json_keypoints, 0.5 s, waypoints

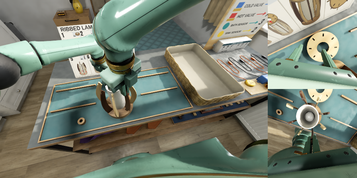R 366 -31 222, 1 0 -100, 56 -83 1, 5. L 611 43 76, 11 -9 -99, -62 -78 0, 64. Base. Camera 161 -16 523, 56 -13 -82, -23 -97 0
{"right": {"points": [364.4, -30.3, 342.2, 359.0, -20.7, 222.1, 372.7, -41.1, 222.3]}, "left": {"points": [597.9, 53.0, 195.1, 585.0, 9.6, 76.3, 637.4, 75.7, 76.4]}, "base": [0.0, 0.0, 0.000]}

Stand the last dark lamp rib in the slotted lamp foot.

{"right": {"points": [367.8, -28.5, 339.6, 363.9, -20.6, 219.5, 375.0, -37.2, 219.7]}, "left": {"points": [597.6, 53.6, 195.2, 585.1, 10.0, 76.3, 637.4, 76.2, 76.5]}}
